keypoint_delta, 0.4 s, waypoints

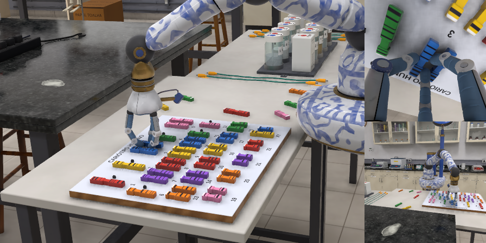R -126 616 1483, 0 100 0, -39 0 -92, 20, tips 0 -20 147, 15 8 146, -15 9 146. Base. Camera 1506, -2 35 93, 100 5 0

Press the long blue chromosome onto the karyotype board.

R501484500507500502493500499t500503500i499500501m500500501 B500500500
